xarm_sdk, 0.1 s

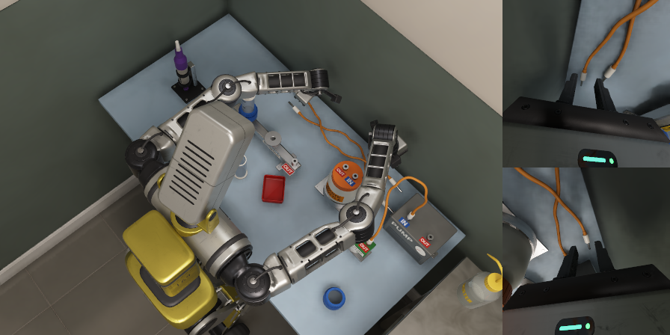R 643 -189 876, 21 -21 -95, 96 -15 25, 32. L 644 184 851, 20 32 -93, -97 -9 -24, 32. Base. Camera -136 -416 2343, 28 31 -91, 75 -66 0
right.set_servo_cartesian([642.6, -189.2, 875.8, 165.6, 9.6, 78.5])
right.set_gripper_position(250)
left.set_servo_cartesian([643.9, 184.3, 851.3, -165.8, 16.9, -80.6])
left.set_gripper_position(251)
base.move(0.0, 0.0, 0.0)

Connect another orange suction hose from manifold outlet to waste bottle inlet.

right.set_servo_cartesian([646.5, -190.8, 849.8, 165.4, 9.6, 78.5])
left.set_servo_cartesian([649.6, 188.7, 843.3, -165.4, 17.2, -80.5])
base.move(-0.1, 0.0, 0.0)
